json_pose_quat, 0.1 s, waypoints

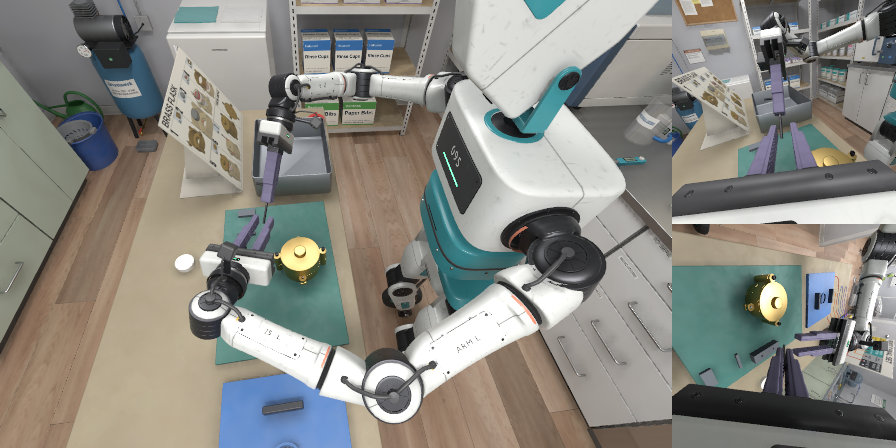R 536 -51 1060, 19 73 -65, 15 64 76, 5. L 544 16 1049, -19 -94 -29, -98 20 0, 24. Base. Camera 419 445 1615, -6 -60 -80, -100 5 4
{"right": {"position": [0.536, -0.051, 1.060], "rotation": [0.054, 0.110, 0.903, 0.412], "gripper": 0.005}, "left": {"position": [0.544, 0.016, 1.049], "rotation": [0.461, 0.510, -0.622, 0.375], "gripper": 0.024}, "base": [0.000, 0.000, 0.000]}

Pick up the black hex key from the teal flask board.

{"right": {"position": [0.522, -0.040, 1.060], "rotation": [0.049, 0.082, 0.925, 0.369], "gripper": 0.000}, "left": {"position": [0.509, 0.053, 1.039], "rotation": [0.408, 0.579, -0.595, 0.380], "gripper": 0.064}}
